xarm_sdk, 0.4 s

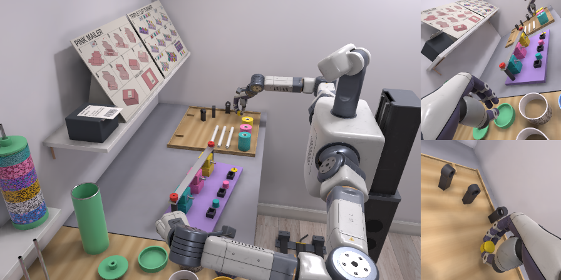R 437 -639 59, 1 0 -100, 70 -71 0, 16, tips 15 30 124, 24 60 126, 6 62 125, -10 40 61, -21 40 55. L 489 424 172, 17 -29 -94, -47 81 -34, 5, tips 15 -37 124, 24 -57 125, 6 -56 126, -10 -40 66, -22 -39 60. Base. Camera 290 1060 861, 15 -85 -50, -98 -18 1
right.set_servo_cartesian([436.9, -639.3, 58.7, 179.8, -0.2, 44.7])
right.set_gripper_position(143)
right.move_thumb(14.7, 30.0, 124.2)
right.move_index(24.5, 60.3, 125.8)
right.move_middle(6.4, 62.0, 124.6)
right.move_ring(-9.6, 40.4, 60.7)
right.move_little(-21.2, 39.6, 55.3)
left.set_servo_cartesian([489.1, 423.9, 172.5, -160.1, 0.2, -150.0])
left.set_gripper_position(41)
left.move_thumb(14.7, -36.8, 124.2)
left.move_index(23.7, -56.7, 125.4)
left.move_middle(6.4, -56.1, 125.7)
left.move_ring(-9.7, -40.5, 66.2)
left.move_little(-21.6, -39.2, 59.9)
base.move(0.0, 0.0, 0.0)

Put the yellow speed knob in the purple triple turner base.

right.set_servo_cartesian([468.4, -519.9, 62.5, 180.1, -0.1, 42.8])
right.set_gripper_position(9)
right.move_thumb(16.7, 47.8, 118.8)
right.move_index(22.4, 50.5, 122.7)
right.move_middle(5.8, 55.3, 121.7)
right.move_ring(-9.6, 41.3, 57.4)
right.move_little(-20.9, 40.7, 52.0)
left.set_servo_cartesian([489.5, 424.2, 172.2, -160.1, 0.1, -150.0])
left.move_thumb(14.6, -36.8, 124.2)
left.move_index(23.7, -56.8, 125.4)
left.move_middle(5.9, -56.3, 125.5)
left.move_ring(-9.7, -40.8, 66.3)
left.move_little(-21.4, -39.3, 60.0)
base.move(0.0, -0.1, 0.0)
